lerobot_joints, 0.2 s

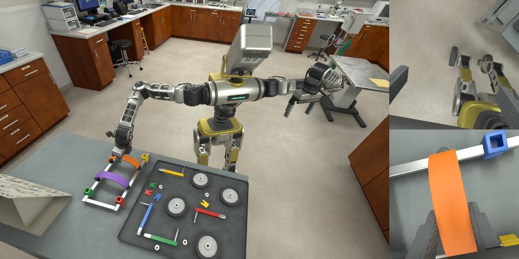R joints 101 129 -113 108 -117 82 -77, 119 -621 100, -13 -23 -96, -88 48 0, 35. L joints 117 65 -74 128 -53 113 -108, 268 240 387, 0 0 -100, 0 -100 0, 110. Torso joints 480. Base. Camera 802 -430 883, -71 22 -67, 25 97 5
{"right_j1.pos": 101.3, "right_j2.pos": 128.5, "right_j3.pos": -113.4, "right_j4.pos": 107.9, "right_j5.pos": -116.5, "right_j6.pos": 81.7, "right_j7.pos": -76.9, "right_grip.pos": 32, "left_j1.pos": 117.2, "left_j2.pos": 65.3, "left_j3.pos": -74.0, "left_j4.pos": 128.4, "left_j5.pos": -53.3, "left_j6.pos": 112.7, "left_j7.pos": -107.5, "left_grip.pos": 100, "t1.pos": 480.1, "forward.pos": 0.0, "left.pos": 0.0, "turn_left.pos": 0.0}

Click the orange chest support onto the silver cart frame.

{"right_j1.pos": 99.6, "right_j2.pos": 133.4, "right_j3.pos": -113.3, "right_j4.pos": 112.0, "right_j5.pos": -117.8, "right_j6.pos": 80.3, "right_j7.pos": -77.1, "right_grip.pos": 0, "left_j1.pos": 117.2, "left_j2.pos": 65.4, "left_j3.pos": -74.0, "left_j4.pos": 128.5, "left_j5.pos": -53.4, "left_j6.pos": 112.7, "left_j7.pos": -107.6, "left_grip.pos": 100, "t1.pos": 480.6, "forward.pos": 0.0, "left.pos": 0.0, "turn_left.pos": 0.0}
